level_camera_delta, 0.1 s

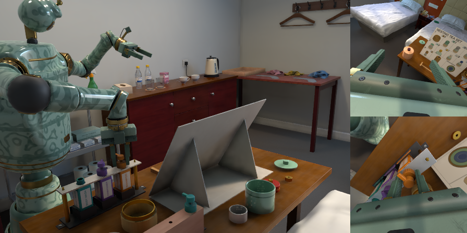R -195 405 931, 0 100 0, 97 0 25, 31. L -153 104 1525, 88 40 -26, -28 0 -96, 110. Base. Camera 534, -1 27 96, 100 4 0

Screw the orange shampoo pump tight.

R500500499500502500495 L500500500 B500500500
